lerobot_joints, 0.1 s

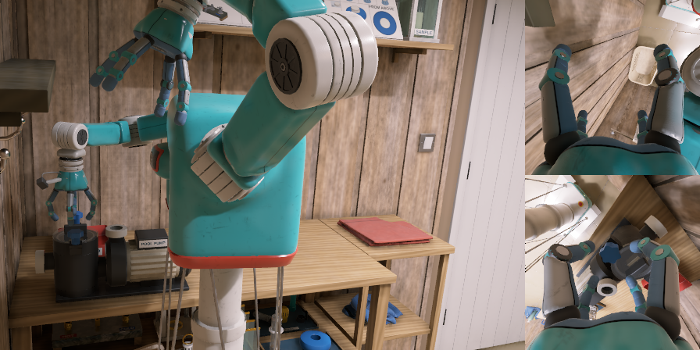R joints 45 63 -47 124 76 -96 150, 364 -278 255, 0 0 -100, 7 -100 0, 66, tips 0 -40 123, 40 0 123, 0 39 123, -40 0 123. L joints 46 124 26 131 -38 106 -62, 176 329 633, 40 14 -91, -43 -84 -32, 126, tips 0 73 123, 73 0 123, 0 -73 123, -73 0 123. Torso joints 656. Base. Camera 147 1075 709, -20 -95 -23, -98 19 6
{"right_j1.pos": 44.7, "right_j2.pos": 62.5, "right_j3.pos": -47.0, "right_j4.pos": 123.7, "right_j5.pos": 75.6, "right_j6.pos": -96.4, "right_j7.pos": 150.4, "right_grip.pos": 52, "right_thumb_x.pos": 0.0, "right_thumb_y.pos": -39.7, "right_thumb_z.pos": 122.8, "right_index_x.pos": 39.7, "right_index_y.pos": 0.0, "right_index_z.pos": 123.2, "right_middle_x.pos": 0.0, "right_middle_y.pos": 39.5, "right_middle_z.pos": 123.3, "right_ring_x.pos": -39.7, "right_ring_y.pos": 0.0, "right_ring_z.pos": 123.2, "left_j1.pos": 45.9, "left_j2.pos": 124.2, "left_j3.pos": 26.0, "left_j4.pos": 131.0, "left_j5.pos": -37.9, "left_j6.pos": 105.7, "left_j7.pos": -62.0, "left_grip.pos": 100, "left_thumb_x.pos": 0.0, "left_thumb_y.pos": 72.7, "left_thumb_z.pos": 123.1, "left_index_x.pos": 72.8, "left_index_y.pos": 0.0, "left_index_z.pos": 123.1, "left_middle_x.pos": 0.0, "left_middle_y.pos": -72.8, "left_middle_z.pos": 123.1, "left_ring_x.pos": -72.8, "left_ring_y.pos": 0.0, "left_ring_z.pos": 123.1, "t1.pos": 656.1, "forward.pos": 0.0, "left.pos": 0.0, "turn_left.pos": 0.0}

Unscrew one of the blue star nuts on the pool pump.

{"right_j1.pos": 43.5, "right_j2.pos": 62.5, "right_j3.pos": -47.2, "right_j4.pos": 124.1, "right_j5.pos": 74.6, "right_j6.pos": -95.9, "right_j7.pos": 152.9, "right_grip.pos": 47, "right_thumb_x.pos": 0.0, "right_thumb_y.pos": -34.7, "right_thumb_z.pos": 122.8, "right_index_x.pos": 34.7, "right_index_y.pos": 0.0, "right_index_z.pos": 123.2, "right_middle_x.pos": 0.0, "right_middle_y.pos": 34.5, "right_middle_z.pos": 123.3, "right_ring_x.pos": -34.7, "right_ring_y.pos": 0.0, "right_ring_z.pos": 123.2, "left_j1.pos": 46.0, "left_j2.pos": 124.2, "left_j3.pos": 26.0, "left_j4.pos": 131.0, "left_j5.pos": -37.9, "left_j6.pos": 105.7, "left_j7.pos": -61.9, "left_grip.pos": 100, "left_thumb_x.pos": 0.0, "left_thumb_y.pos": 72.7, "left_thumb_z.pos": 123.1, "left_index_x.pos": 72.8, "left_index_y.pos": 0.0, "left_index_z.pos": 123.1, "left_middle_x.pos": 0.0, "left_middle_y.pos": -72.8, "left_middle_z.pos": 123.1, "left_ring_x.pos": -72.8, "left_ring_y.pos": 0.0, "left_ring_z.pos": 123.1, "t1.pos": 656.1, "forward.pos": 0.0, "left.pos": 0.0, "turn_left.pos": 0.0}
